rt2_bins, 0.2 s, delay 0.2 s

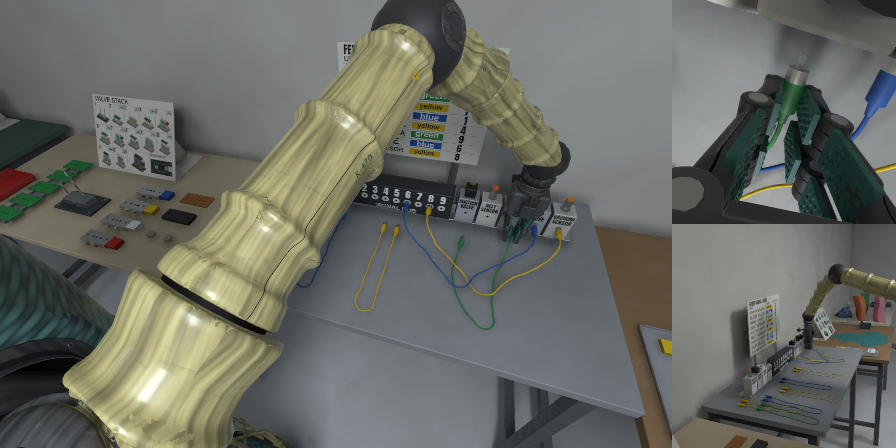R 833 -587 64, 0 1 -100, 2 -100 -1, 13. Base. Camera 114 -407 722, 64 30 -70, 37 -93 -7

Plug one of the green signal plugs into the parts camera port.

0 128 128 128 128 128 128 255 128 128 128
